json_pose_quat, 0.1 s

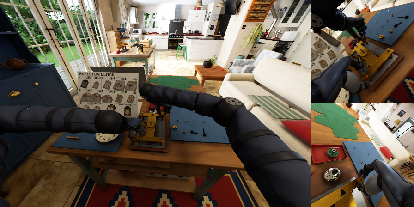R 611 -9 83, 1 0 -100, 58 -82 1, 16, tips 13 31 124, 24 61 125, 6 62 125, -10 43 56, -22 41 51. L 439 118 83, -1 0 -100, -96 27 1, 29, tips 15 -25 124, 24 -69 125, 6 -69 125, -10 -40 66, -22 -39 60. Base. Camera 136 5 508, 80 5 -60, 6 -100 0
{"right": {"position": [0.611, -0.009, 0.083], "rotation": [0.002, 0.953, 0.304, 0.002], "gripper": 0.016, "thumb": [0.013, 0.031, 0.124], "index": [0.024, 0.061, 0.125], "middle": [0.006, 0.062, 0.125], "ring": [-0.010, 0.043, 0.056], "little": [-0.022, 0.041, 0.051]}, "left": {"position": [0.439, 0.118, 0.083], "rotation": [0.003, 0.604, -0.797, -0.005], "gripper": 0.029, "thumb": [0.015, -0.025, 0.124], "index": [0.024, -0.069, 0.125], "middle": [0.006, -0.069, 0.125], "ring": [-0.010, -0.040, 0.066], "little": [-0.022, -0.039, 0.060]}, "base": [0.000, 0.000, 0.000]}

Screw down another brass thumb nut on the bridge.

{"right": {"position": [0.612, -0.009, 0.083], "rotation": [0.002, 0.993, 0.119, 0.002], "gripper": 0.001, "thumb": [0.019, 0.048, 0.119], "index": [0.023, 0.053, 0.122], "middle": [0.006, 0.054, 0.121], "little": [-0.021, 0.041, 0.051]}, "left": {"position": [0.440, 0.117, 0.082], "rotation": [0.000, 0.740, -0.673, -0.004], "thumb": [0.016, -0.026, 0.124], "index": [0.024, -0.068, 0.125], "little": [-0.021, -0.039, 0.060]}}
